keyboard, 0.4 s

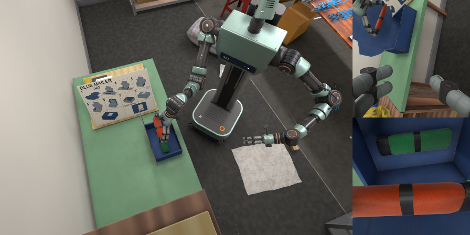R -79 1116 451, -40 89 -22, 31 -10 -94, 126, tips 0 -89 136, 12 91 135, -12 89 137. L 422 1108 378, -91 41 6, 41 86 31, 46, tips 0 32 145, 12 -31 146, -12 -31 147. Base. Camera 2038, 2 90 43, 100 -2 0

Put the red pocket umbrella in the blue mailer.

R> d10 f48 s20 i6 q2 l2 thumb 0 -1 0 middle 0 -2 0 L> x1
